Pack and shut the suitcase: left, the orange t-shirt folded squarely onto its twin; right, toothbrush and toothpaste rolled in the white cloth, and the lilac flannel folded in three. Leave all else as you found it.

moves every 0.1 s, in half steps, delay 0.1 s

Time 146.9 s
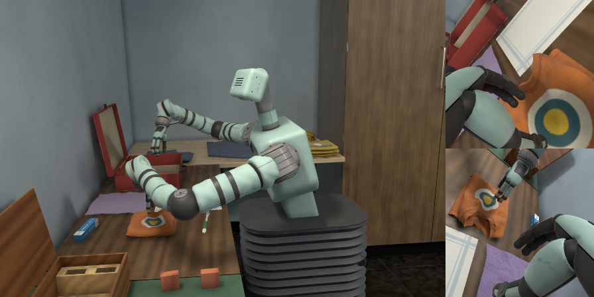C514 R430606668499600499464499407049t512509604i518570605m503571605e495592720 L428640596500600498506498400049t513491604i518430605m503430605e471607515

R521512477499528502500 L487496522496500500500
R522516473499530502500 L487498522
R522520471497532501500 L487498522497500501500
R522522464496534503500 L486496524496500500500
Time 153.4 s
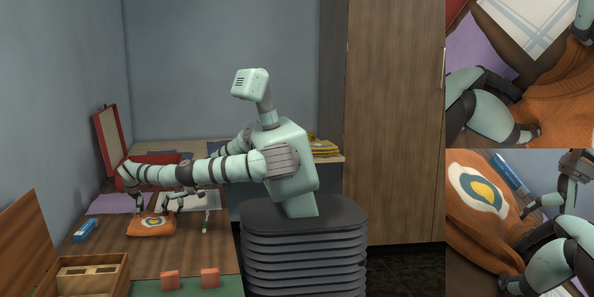C514 R443655618470595498405470495019t513520604i518552606m504552605e484629694 L413656618502596473506473404020t513477605i518443605m504447605e470599566

R496502498500500509500t500505500i500493499m500495500 L504504488491500500500t500495500i500503501m500505500
R498504499500500509500t500505500i500492499m500494499 L504504491491500500500t499495500i500505500m500505500
R498504499500500509500t500506500m500494499 L505504489491500500500t499494500i500505500m500505500
R496504498501500507500t500506500i500492499m500494500 L507504490493500501500t500493499i500505500m500506499
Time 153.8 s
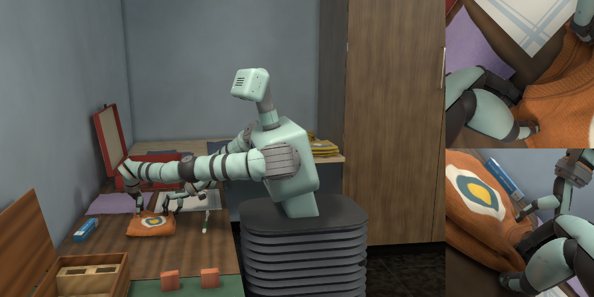C514 R443655618464593497407464495012t513523605i518547607m504547606e485629695 L413656616502594467506467406011t513474605i518448605m504452606e472597571

R496504498500500504500t500502500i500497499m500494500 L504502491t500493499i500505500m500506499
Rm500494499 Lt500497499i500505500m500506499
Rt500504499i499497499 Li500505500m500506499
Rt502518495i498487495m500494496 Li500506500m500507499
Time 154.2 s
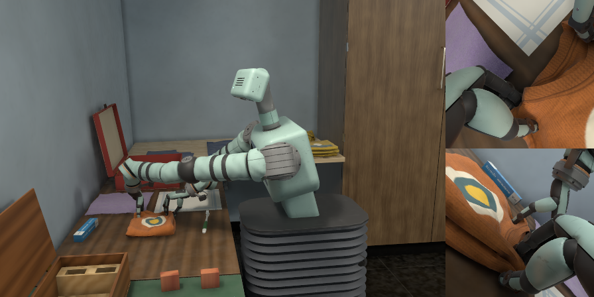C514 R442655618462592497408462495010t512522605i518546606m504544607e485629695 L413657616502594466506466406007t512474605i518452606m503456606e472597570

Rt503529489i498480491m501490494 Li500507499e508492520
Rt504536483i497475487m501487492 Li500507498
Lm501503499
Lt502483495i499510496m501506497
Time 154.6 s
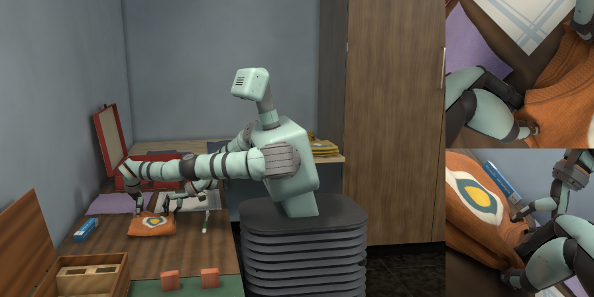C514 R442655618462592497408462495005t513526605i518543606m504543606e485629695 L413657616502594466506466406006t512476606i518456606m503459606e473596572

Rt504534483 Lt503471488i498517492m501510494
Rt504535483i497476487m501487493 Lt505462482i497523488m501513492
Li497522488
Rm501487493 Lt505464482
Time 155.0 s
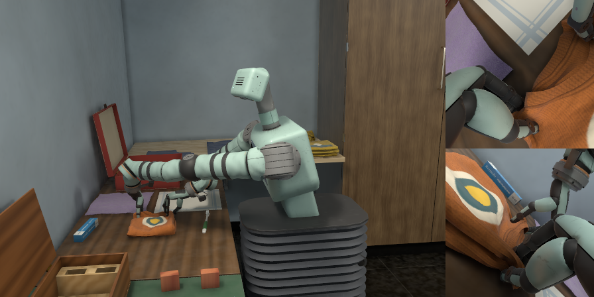C514 R442655618462592497408462495005t513526605i518543606m504543606e485629695 L413657616502594466506465406002t512474605i518458605m504459606e473596572

Lt505463481m501513492
Rt504535483m500486493 Li497522488
hold
Ri497475486
Rt504536482 Lt505463481m502514492
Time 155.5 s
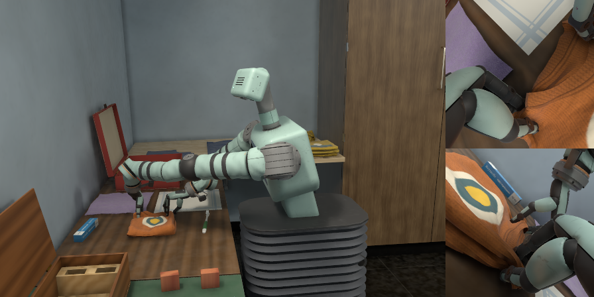C514 R442655618462592497408462495004t513526605i518543606m503542606e485629695 L413657616502594466506465406002t512474605i518458605m503460606e473596572

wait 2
R503500499 L502494496e494502490
R503494499 L503486495503502499500t505462481e488502476
R501486498m502486492 L502478492504502500500
R503478495503500499500 L505468489506500501500
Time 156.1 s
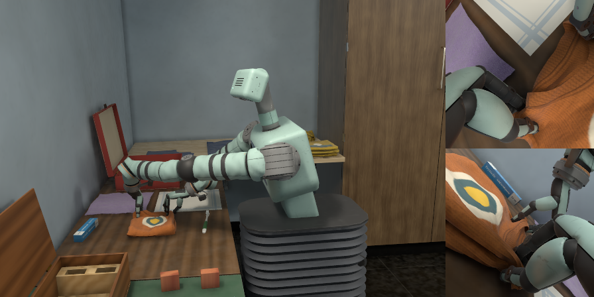C514 R442654618462593497408462495004t513526605i518543606m503542606e484629695 L412654615502594467505467406002t512474605i518458605m503460606e470596567

R505470494 L506464487509500500500
R504464491 L505460485509500500500
R504462488e487494487 L507458486511500501500
R505462487 L506460483512500499500
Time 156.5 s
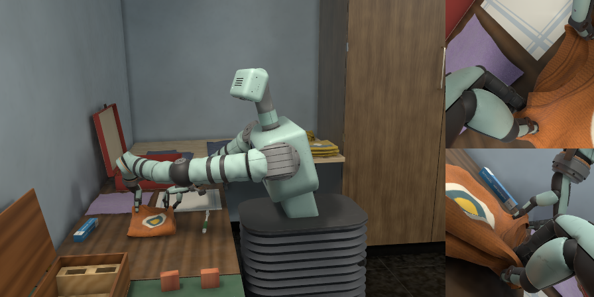C514 R442647616462593498407462494004t513526605i518542606m503542606e483629692 L413646613501596473505473404002t512474605i518458605m503460606e466595555

R503464486 L505464482512500499500
R503466486 L504468484511500501500
R502472487 L503472486509500500500
R504478488 L504478488i497523487
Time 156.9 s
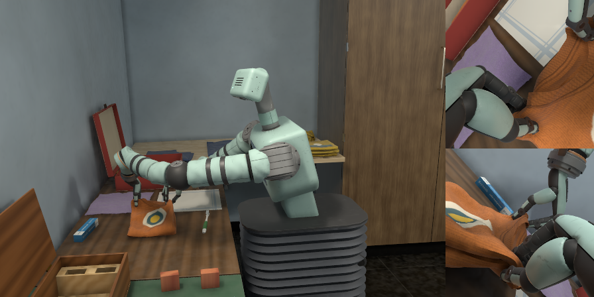C514 R442640614463593498407463495004t513526605i518542606m503542606e481630687 L413640610501598481505481402002t512473605i518458605m503459606e465595546

R504486493 L504486496503500499500
L504494497
hold
hold
hold
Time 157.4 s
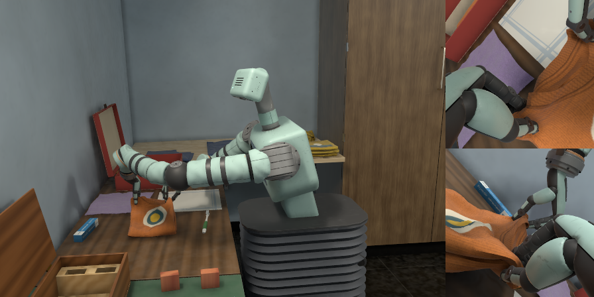C514 R443639613462593498408462495004t513526605i518542606m503542606e480631686 L413639610502598482505482402002t512473605i518458605m503459606e465594545

hold
hold
L503498499
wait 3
R503486490 L503486490504500502500
